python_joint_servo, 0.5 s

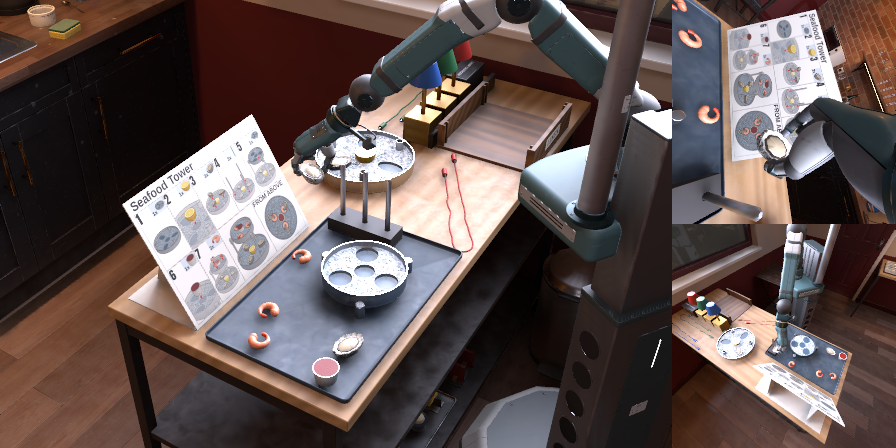R joints -56 40 94 5 -27, 426 538 1036, 29 -6 -96, 22 98 0, 26, tips 15 18 125, 15 74 125, 6 44 65. Torso joints 744. Base. Camera -990 1106 2016, 73 -33 -60, -41 -91 -1
arm.servo_j([-0.976, 0.706, 1.642, 0.089, -0.471])
arm.gripper.move(0.026)
arm.move_thumb(0.015, 0.018, 0.125)
arm.move_index(0.015, 0.074, 0.125)
arm.move_middle(0.006, 0.044, 0.065)
torso.move(0.744)
base.move(0.000, 0.000, 0.000)

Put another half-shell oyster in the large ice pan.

arm.servo_j([-0.753, 0.780, 1.579, 0.079, -0.482])
arm.gripper.move(0.012)
arm.move_thumb(0.016, 0.025, 0.124)
arm.move_index(0.016, 0.067, 0.125)
